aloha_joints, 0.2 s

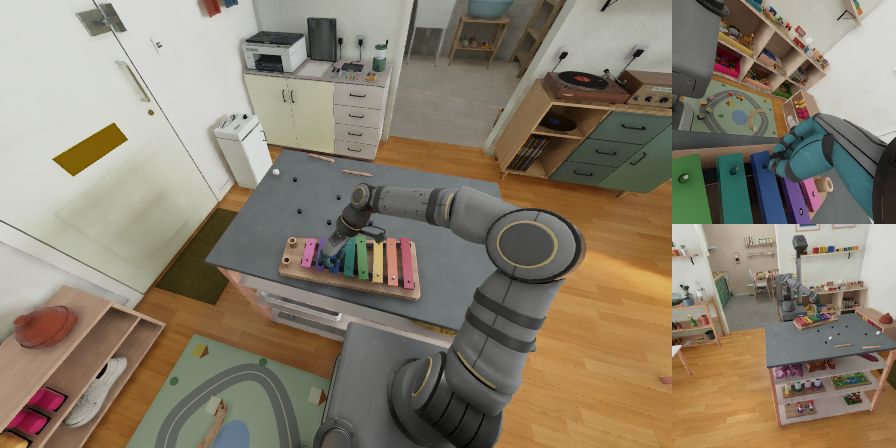R joints 20 38 63 108 3 58 -100, 321 254 91, 0 0 -100, -72 69 0, 8, tips 13 30 104, 18 50 105, 3 51 105. Torso joints 515. Base. Head 15 52. Camera 30 161 664, 58 17 -79, 26 -97 -1
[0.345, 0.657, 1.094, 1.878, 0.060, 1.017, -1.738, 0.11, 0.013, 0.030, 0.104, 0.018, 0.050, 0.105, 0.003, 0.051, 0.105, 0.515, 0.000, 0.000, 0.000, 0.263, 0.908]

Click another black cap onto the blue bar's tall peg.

[0.340, 0.658, 1.090, 1.878, 0.053, 1.016, -1.738, 0.00, 0.014, 0.039, 0.101, 0.017, 0.046, 0.103, 0.004, 0.048, 0.104, 0.515, 0.000, 0.000, 0.000, 0.261, 0.908]
